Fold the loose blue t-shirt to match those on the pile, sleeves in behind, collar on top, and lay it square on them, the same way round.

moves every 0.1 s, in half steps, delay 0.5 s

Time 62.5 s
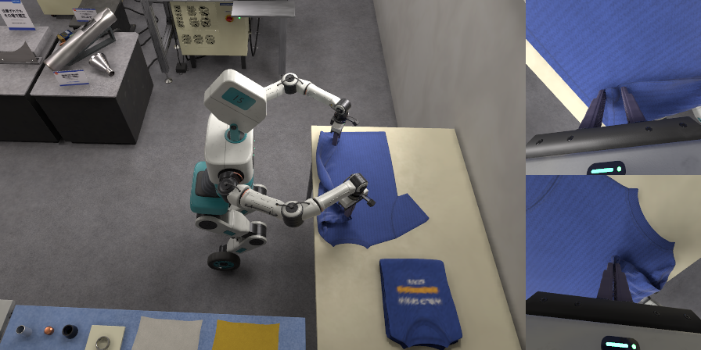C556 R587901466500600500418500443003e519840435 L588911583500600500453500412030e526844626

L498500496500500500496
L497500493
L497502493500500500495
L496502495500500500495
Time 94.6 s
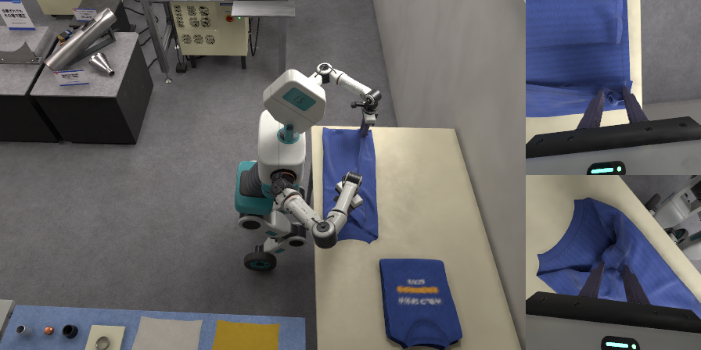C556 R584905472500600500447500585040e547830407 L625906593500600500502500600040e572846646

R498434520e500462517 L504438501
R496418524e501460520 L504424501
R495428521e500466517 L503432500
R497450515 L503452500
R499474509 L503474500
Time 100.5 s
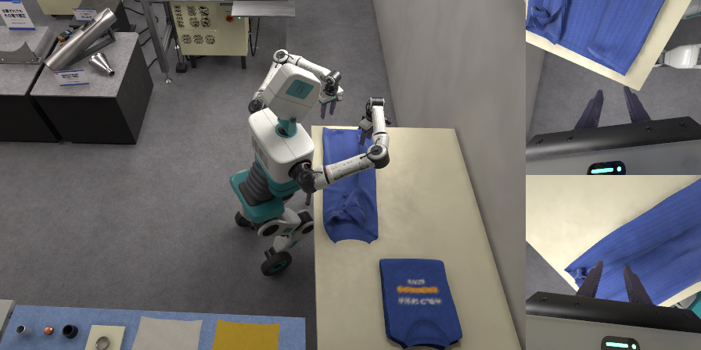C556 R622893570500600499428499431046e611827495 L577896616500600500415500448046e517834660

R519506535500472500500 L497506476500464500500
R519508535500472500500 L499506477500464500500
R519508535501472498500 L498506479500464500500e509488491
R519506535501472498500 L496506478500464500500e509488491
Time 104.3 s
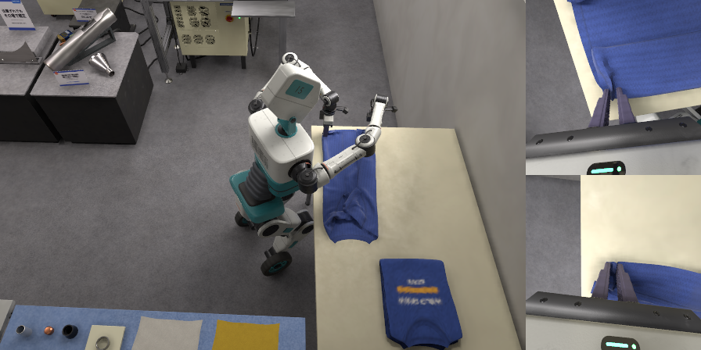C556 R636912592501600501490501401015e606844523 L575911597500600500489500401015e527834654

hold
hold
R498490496 L498494496
R497474490 L499478492
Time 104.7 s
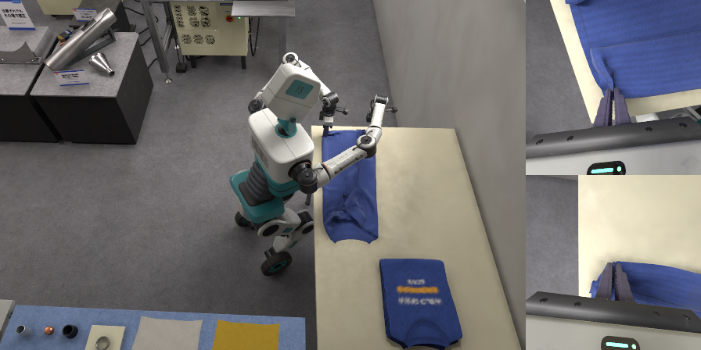C556 R635912590501600500490500400007e606844521 L575911595501600500488500401006e528834654

R496466485500500500495 L499470484
R496466478501500498500e510470468 L496470478497500500500e504478488
R495464465502500497500 L496466468
R496456458503500495500 L496458458497500500500
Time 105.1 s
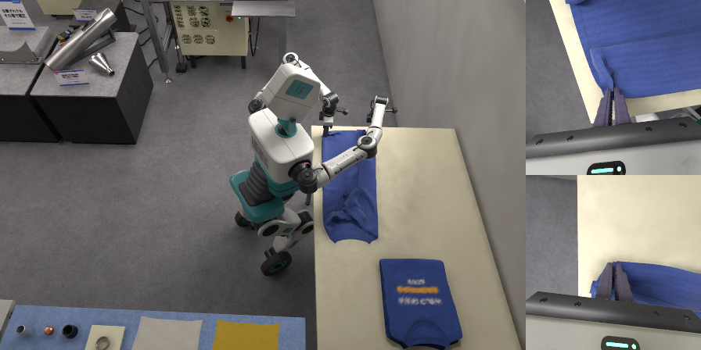C556 R635911590501600500490501400006e607843520 L575911595501600500488500401006e528834654

R494450449503500495500 L496452451496500502500
R492446445503500495500 L494448447494500501500
R493446444505500493500 L493446444494500501500
R493446441505500493500 L493448444494500501500
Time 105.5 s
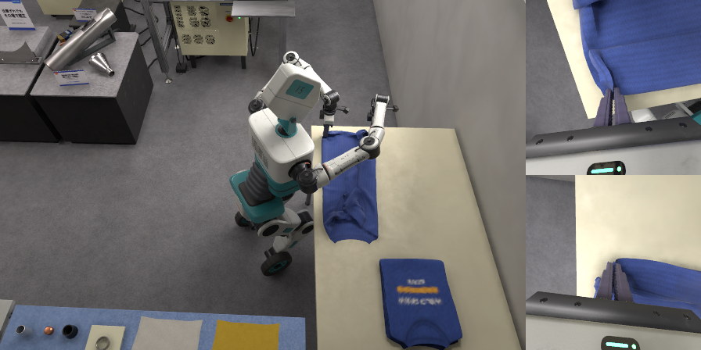C556 R634904586502600501490501400004e608839516 L574905591500600499488499401006e529831652

R493446441503502495500 L493448444494500501500
R493446444503502495500 L493448444494500501500
R493446444503500495500 L493448444494500501500
R493446441503500495500 L493448444494500501500
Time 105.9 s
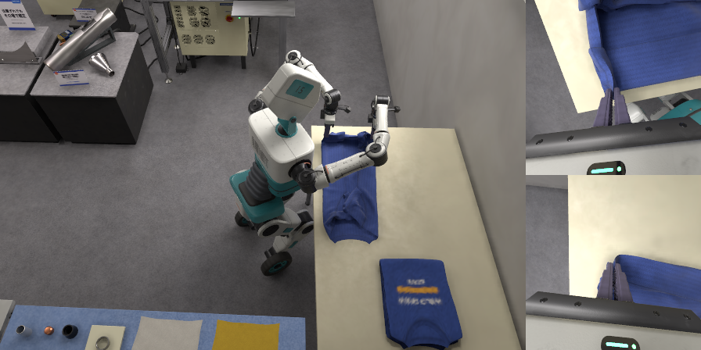C556 R633893574507600504491505401004e611831501 L573894580500600496488496401006e532825647

R491446443503500495500 L493448444494500501500
R491448443503500495500e482480439 L495448445494500501500
R494448442503500495500 L495450445496500499500
R494446442505500493500 L493450444496500499500
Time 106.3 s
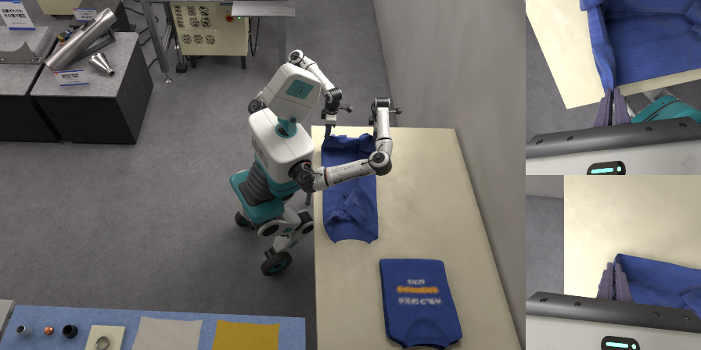C556 R631881562512599508490509401004e611825485 L571882567499600492488492401006e536819640

R491448443505500493500 L493450444494500501500
R493448444505500493500 L493448444493500500500
R493448444503500495500 L493450444493500500500
R493448444503500495500 L493452444494500501500
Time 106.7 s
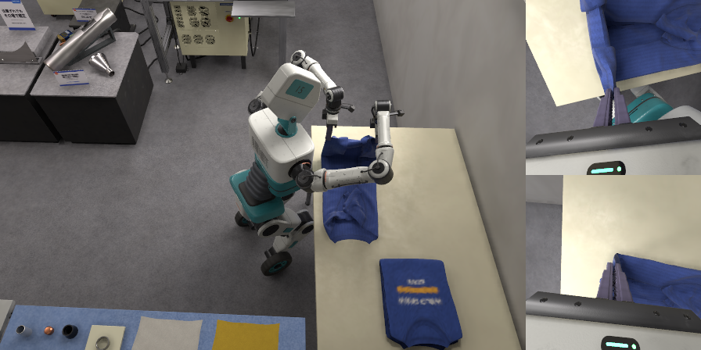C556 R630869549516598511491513401004e608821470 L570870555499599488488488401006e538813631

R494452447503500495500 L495454448496500499500
R492456448503500495500 L495456452496500499500
R493462454503502495500 L494462457494500501500
R496470461503502495500 L495472462
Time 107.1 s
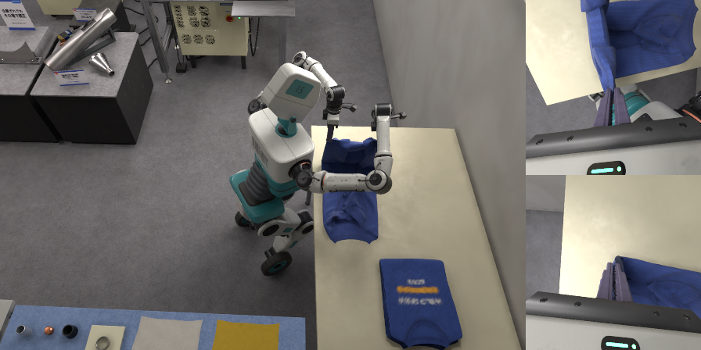C556 R628857536522596515492517402004e604820458 L568858542499599484488484402006e540808622

R496478470502500497500 L498480472497500500500
R497486480501500498500e487498484 L498486479
R500494490 L498492489
L500498497498498499500
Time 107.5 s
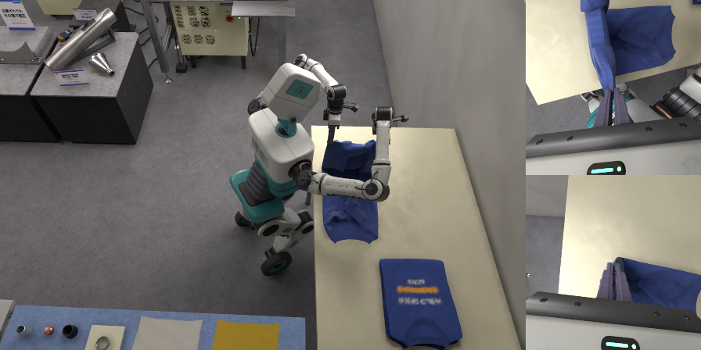C556 R626846524525595518493521402004e599820448 L567848531499598481488481403006e540803612

hold
hold
hold
hold
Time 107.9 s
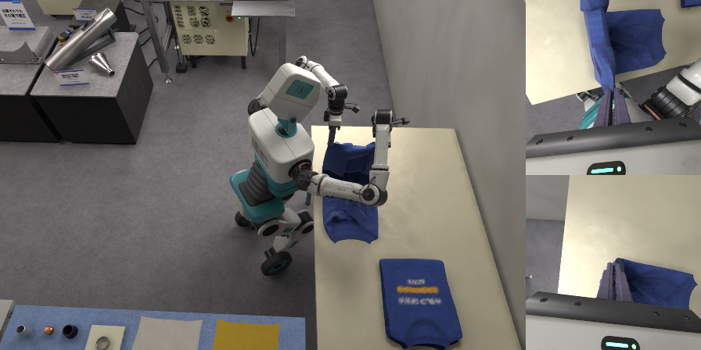C556 R626842518528594520493523403004e596821443 L566844525498598480488480403006e540801605

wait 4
R500498503 B500500499
B500500498
R500500503501498498500 B500500497
R500500503 L500500503 B500500496
R499500504 B500500495
R500500507 L500500503500498500500 B500500494
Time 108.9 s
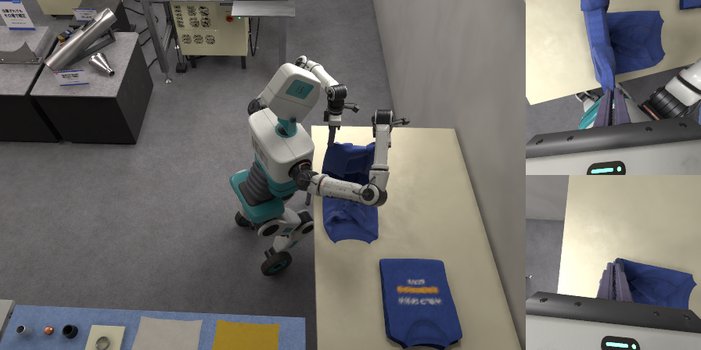C556 R626842518527594520493522403004e596820443 L566844525499598479489479403006e540801606

R501500508502498501500 L499500504 B500500493
R502500511 L501500506500498500500 B500500491
R501500513500496500500 L503500507500496500500 B500500490
R502500514 L501500508500496500500 B500500490
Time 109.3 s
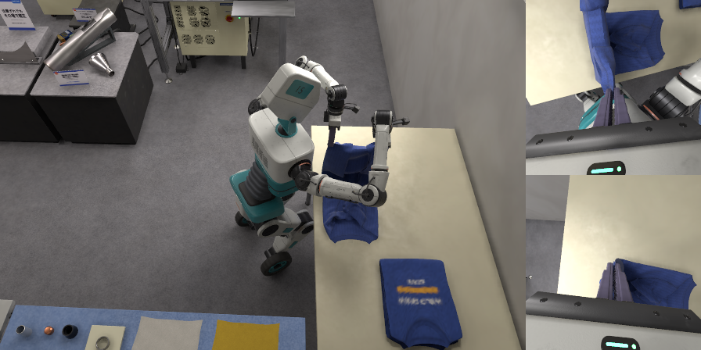C556 R626842517528594520493523403004e595820442 L566844525499598479488479403006e541801606

R503500517500496500500 L500500510500496500500 B500500489
R502500518500496500500 L500500510500496500500 B500500487
R502498518501496498500 L501500508500496500500 B500500486
R502498521501496498500 L500500510500496500500 B500500486
